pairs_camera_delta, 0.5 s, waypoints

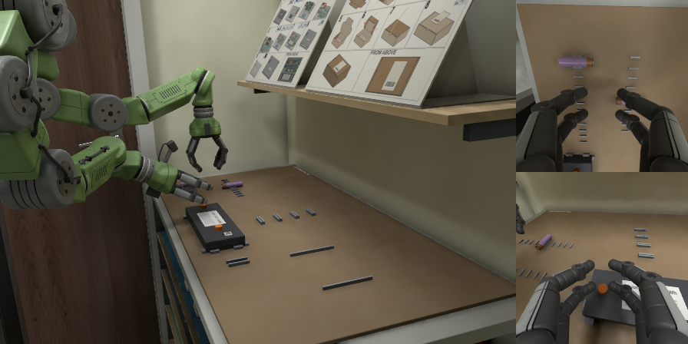R -142 50 1201, 79 33 52, 48 21 -85, 19, tips 19 -18 146, 18 17 147, -18 17 147, -18 -18 146. L -154 -21 1448, 5 97 25, 95 -13 28, 42, tips 18 29 146, 18 -29 147, -18 -29 147, -18 29 146. Base. Camera 1279, -5 -97 -25

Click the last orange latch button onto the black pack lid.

R: position x=-24 y=-61 z=-23 rotation rx=+0.0 ry=+0.0 rz=+0.0 grip=+26 thumb thumb_x=+0 thumb_y=-13 thumb_z=+0 index index_x=+0 index_y=+13 index_z=+0 middle middle_x=+0 middle_y=+13 middle_z=+0 ring ring_x=+0 ring_y=-13 ring_z=+0 | L: position x=+0 y=-1 z=+0 rotation rx=-0.1 ry=+0.0 rz=+0.0 grip=+3 thumb thumb_x=+0 thumb_y=+1 thumb_z=+0 index index_x=+0 index_y=-1 index_z=+0 middle middle_x=+0 middle_y=-2 middle_z=+0 ring ring_x=+0 ring_y=+2 ring_z=+0 | base forward=+0 left=+0 turn_left=+0.0
